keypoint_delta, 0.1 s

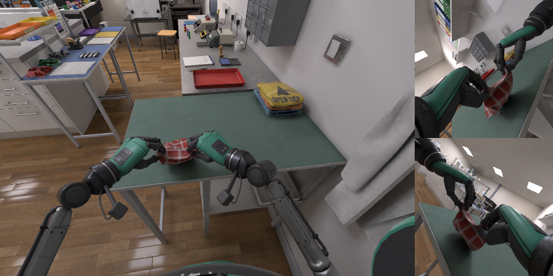R -42 408 328, -51 74 43, -57 -67 47, 0, tips 16 43 123, 22 55 125, 4 53 124, -13 49 122, -28 51 109. L -143 404 315, 38 74 55, -42 67 -61, 0, tips 15 -42 122, 20 -57 124, 4 -57 124, -13 -53 122, -28 -55 109. Base. Head -8 45. Camera 1423, 0 72 69, 100 0 0

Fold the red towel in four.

R502491508502503500502503500t503523489i497485494m501495498r500500500l500500500 L503492507498501502497501502t503479490i500513495m500507497r500500500l500499500 B500500500
